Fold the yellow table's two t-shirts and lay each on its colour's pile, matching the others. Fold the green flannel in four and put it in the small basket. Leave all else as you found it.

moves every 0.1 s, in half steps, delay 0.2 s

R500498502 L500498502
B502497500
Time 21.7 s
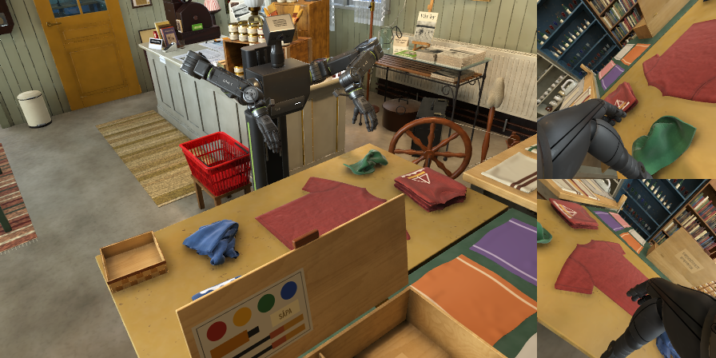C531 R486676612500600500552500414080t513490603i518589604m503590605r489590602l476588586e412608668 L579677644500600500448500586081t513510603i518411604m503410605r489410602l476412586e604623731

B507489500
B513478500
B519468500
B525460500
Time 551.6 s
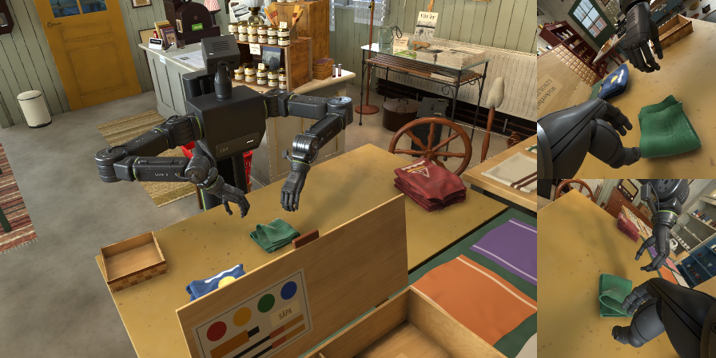C531 R455693526500600500600500499026t513520604i517559605m503559605r490559602l477561592e359648540 L500692531500600499552501586027t513480604i518441605m503441605r490440602l477439592e552647614

R508500506498522500500 L505502538500474500500
R508502506498522500500 L503504538502474500500
R510502504500520500500 L501504536502476500500
R510502506500520500500 L499504536500478500500
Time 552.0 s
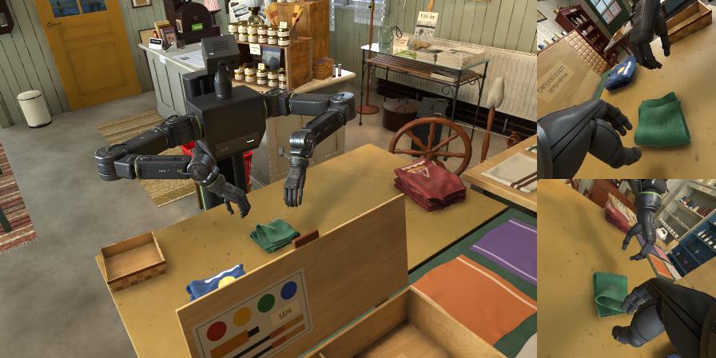C531 R456693527500600500599500484026t513520604i517559605m503559605r490559602l477561592e359647540 L501692538500600499536501593027t513480604i518441605m503441605r490440602l477439592e555645619

R510502506500520500500 L499506536500478500500
R510504506500518500500 L497506534500478500500
R510504506500518500500 L497506532500478500500
R512504506500518500500 L493506532500480500500e504494508
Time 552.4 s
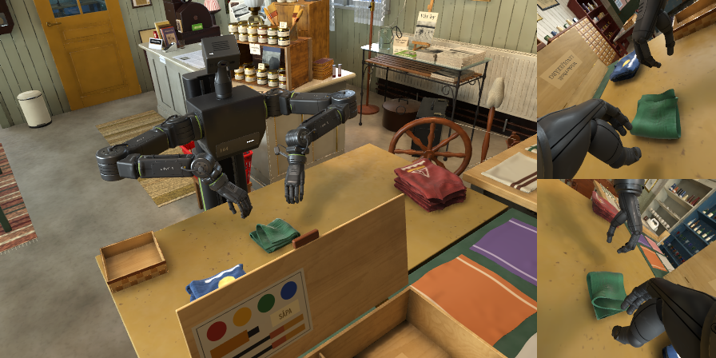C531 R458694528500600500596500472026t513520604i517559605m503559605r490559602l477561592e360647539 L501693544500600500523500597027t513480604i518441605m503441605r490440602l477439592e557644622

R512504506500518500500 L493508532500480500500
R512504506498516500500 L493508530500482500500
R508502504 L495506520500488500500
L498502512
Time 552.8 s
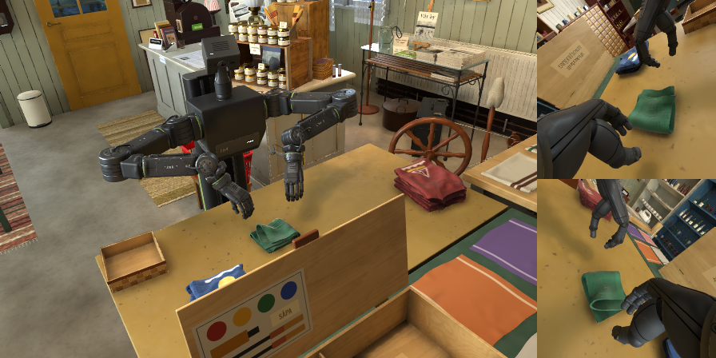C531 R460695528500600500592500461026t513520604i517559605m503559605r490559602l477561592e363647538 L500695549500600499510501600027t513480604i518441605m503441605r490440602l477439592e558644624

R500500502500502500500
hold
hold
R510502508502504498500t500497500i500503500m500503500r500503500l500503500
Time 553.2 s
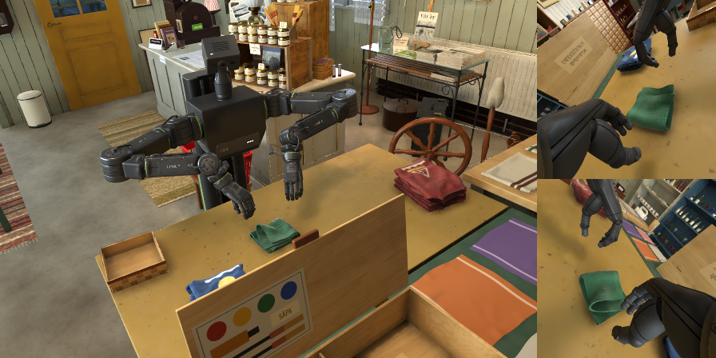C531 R461696529500600500591500458026t513520604i517559605m503559605r490559602l477561592e364647537 L500696551500600499506501600027t513480604i518441605m503441605r490440602l477439592e558644624

R520506515504510496500t500491500i500509500m500508500r500508500l500508500
R529510521506516492500t500486500i500514500m500513500r500512500l500513500
R531514523506518490500t500486500i500513500m500513500r500513500
R531520523508520490500t500491500l501505499
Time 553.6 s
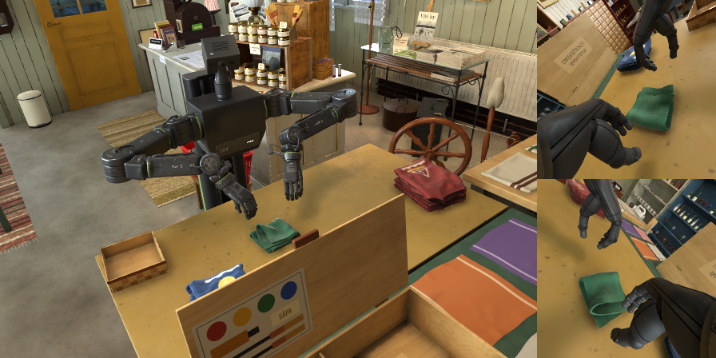C531 R463696530502600501589499455037t512514604i517565605m503565605r490565602l477567592e365647536 L500695551500600500506500600027t513480604i518441605m503441605r490440602l477439592e558644624

R531526523508522490500l500503499e531514485
R527532521508522488500e528518487
R525536519506520488500e526520493
R520542515504514492500
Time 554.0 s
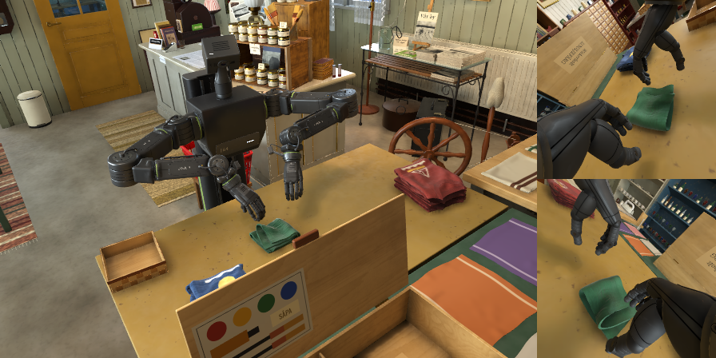C531 R469700534508600506582496443059t512503605i517575605m503575605r490576602l477575592e370650534 L500695551500600500506500600027t513480604i518441605m503441605r490440602l477439592e558644624

R518546511
R510548506
R506546504
R502540502
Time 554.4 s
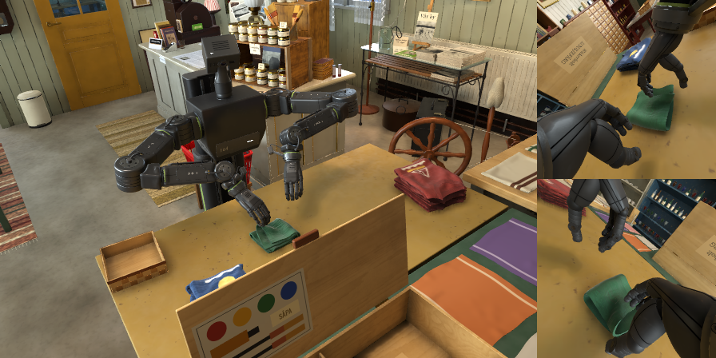C531 R473708536513599507578495437060t512503605i517575605m503576605r490576602l477576591e374654532 L500695551500600500506500600027t513480604i518441605m503441605r490440602l477439592e558643624

R500536502
R498524502
hold
hold
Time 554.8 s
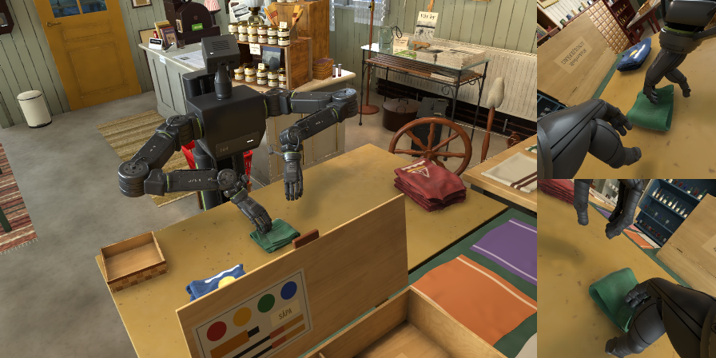C531 R473716536513599507577495437060t512503605i517575605m503576605r490576602l477576591e376658532 L500695551500600500506500600027t513480604i518441605m503441605r490440602l477439592e558643624

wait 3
R500500502
Rm501500500
hold
hold
R500506502
R498510502
R498512502
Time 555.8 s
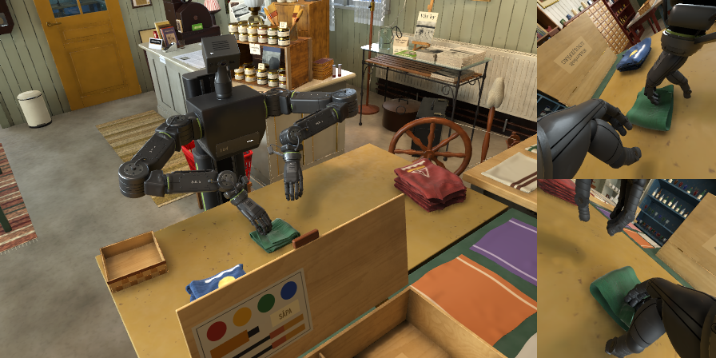C531 R473716536513599507577494437060t512503604i517575605m504576605r490576602l477576591e376659532 L500695551500600500506500600027t513480604i518441605m503441605r490440602l477439592e558643624

R496510500m500499501
R492508498
R486508494
R480508491m499499501
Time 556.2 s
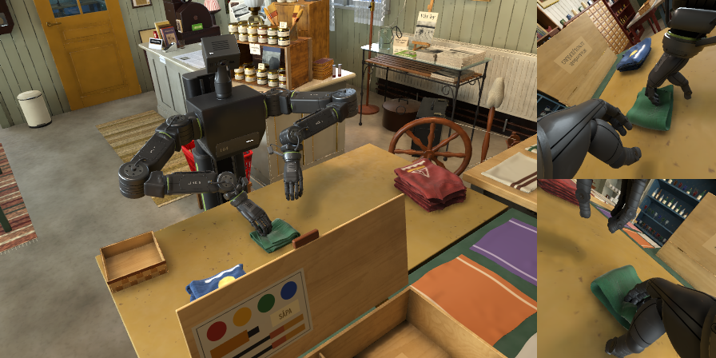C531 R473717536514599507578494437060t512503604i518576605m504576605r490576602l477576591e376660532 L500695551500600499506501600027t513480604i518441605m503441605r490440602l477439592e558643624

R478506489
R480506489m498498501
R482506489r499500499
R484506491i500499500m497497500
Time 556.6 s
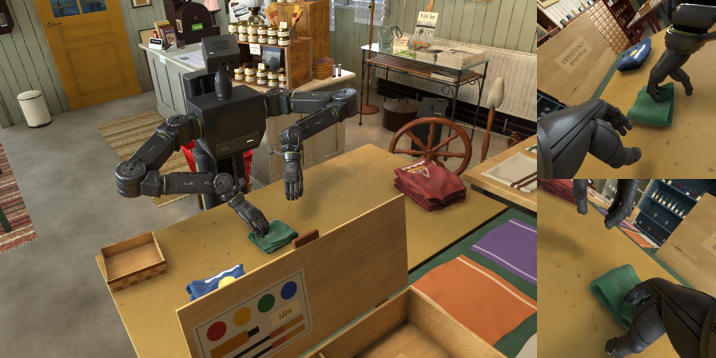C531 R470718535514599507578493437061t512503604i518576605m505577605r490576602l477576591e373660533 L500695551500600499506501600027t513480604i518441605m503441605r490440602l477439592e558643624

R486506494
R490506496
Rm497497501r501500501
Rm497496501
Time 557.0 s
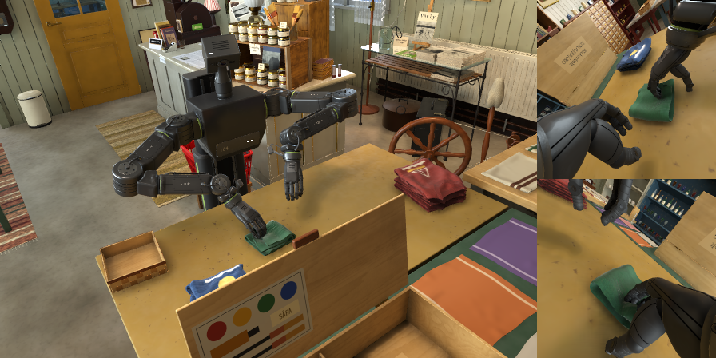C531 R468718533514599507578493438060t512503604i518576605m504577605r489576601l477576591e370659534 L500695551500600499506501600027t513480604i518441605m503441605r490440602l477439592e558643624

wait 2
R496502500 L490504498498494502500t500506500i500495500m500494500r500494500l500494500
R496496500500502500500 L482508497494490504500t500511500i500489500m500489500r500489500l500488500
R496492500 L474512495492486504500t500515500i500485500m500485500r500486500l500485499
R496490500 L470514495490484504500r500489500
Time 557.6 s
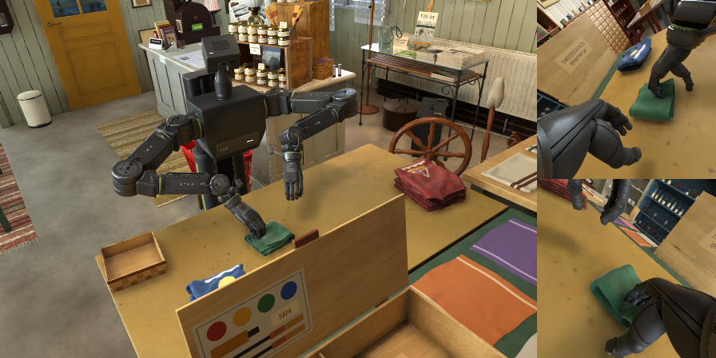C531 R468717533514599507578493438060t512503604i517575605m503576605r489576602l477576591e370659534 L499696551500600499505501600030t513482604i518440605m503440605r490439602l477438592e558644624

R498488500498500498500m499497500 L468516495488484506500
R498488502 L468518495486482508500
R498490502496500496500 L464520493486480508500
R496492500494500496500m500499500 L462522491486478508500
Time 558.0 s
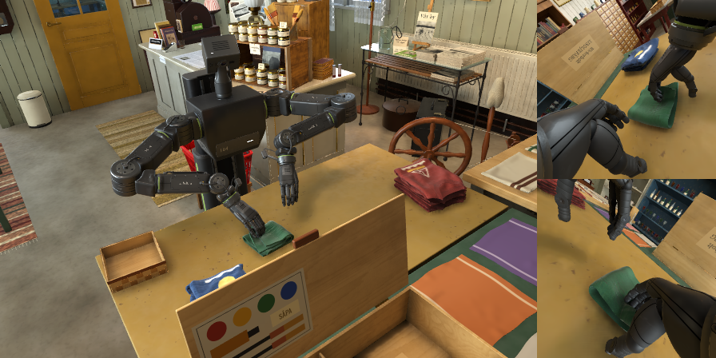C531 R467716533515599506577492437059t512503604i518575605m501574606r490576602l477576591e369659535 L495698549497600493495506600058t512496605i518425605m503425605r490425602l477423591e556647620

R492494498494500494500m501502500 L460526489486478510500e473522461
R488494494492500494500e484496507 L458528489486480510500e471512457
R488496494492500494500m502502500 L464530489486480510500e467504459
R488498494492500494500 L470532491486480510500
